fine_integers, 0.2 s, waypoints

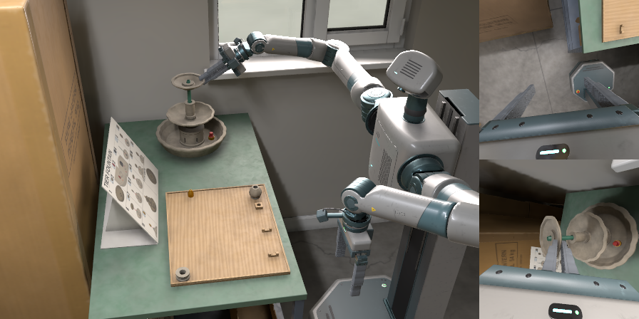R 655 -627 300, 84 6 -54, -54 -4 -84, 10. L 346 391 234, 0 0 -100, 0 -100 0, 128. Base. Camera 757 1366 1321, -10 -81 -58, -99 12 0
65540,-62688,29968,-16662,15478,-8497,1033,34602,39050,23371,31414,21,-26,12800,0,0,0

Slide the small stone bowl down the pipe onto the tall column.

65453,-62702,25422,-16626,15454,-8520,0,34591,39053,23372,31407,22,-8,12800,2,-20,0
